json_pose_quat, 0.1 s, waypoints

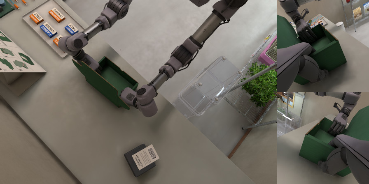R 567 -125 876, -18 12 -98, 3 99 12, 4, tips 16 40 122, 21 59 125, 5 59 125, -12 60 121, -31 62 109. L 566 108 870, -12 -11 -99, -4 99 -10, 4, tips 16 -38 123, 21 -56 125, 5 -57 125, -12 -57 122, -31 -60 109. Base. Camera 874 239 1961, -31 -9 -95, -62 77 13
{"right": {"position": [0.567, -0.125, 0.876], "rotation": [0.089, -0.012, -0.994, -0.060], "gripper": 0.004, "thumb": [0.016, 0.040, 0.122], "index": [0.021, 0.059, 0.125], "middle": [0.005, 0.059, 0.125], "ring": [-0.012, 0.060, 0.121], "little": [-0.031, 0.062, 0.109]}, "left": {"position": [0.566, 0.108, 0.870], "rotation": [0.063, 0.015, -0.997, 0.053], "gripper": 0.004, "thumb": [0.016, -0.038, 0.123], "index": [0.021, -0.056, 0.125], "middle": [0.005, -0.057, 0.125], "ring": [-0.012, -0.057, 0.122], "little": [-0.031, -0.060, 0.109]}, "base": [0.000, 0.000, 0.000]}

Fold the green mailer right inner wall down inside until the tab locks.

{"right": {"position": [0.567, -0.125, 0.877], "rotation": [0.088, -0.014, -0.994, -0.061], "gripper": 0.001, "thumb": [0.017, 0.044, 0.120], "index": [0.021, 0.057, 0.124], "middle": [0.005, 0.058, 0.124], "ring": [-0.012, 0.059, 0.121], "little": [-0.032, 0.061, 0.109]}, "left": {"position": [0.564, 0.108, 0.866], "rotation": [0.063, 0.019, -0.996, 0.055], "gripper": 0.000, "thumb": [0.021, -0.063, 0.112], "index": [0.020, -0.046, 0.121], "middle": [0.005, -0.050, 0.122], "ring": [-0.011, -0.050, 0.120], "little": [-0.031, -0.058, 0.109]}}
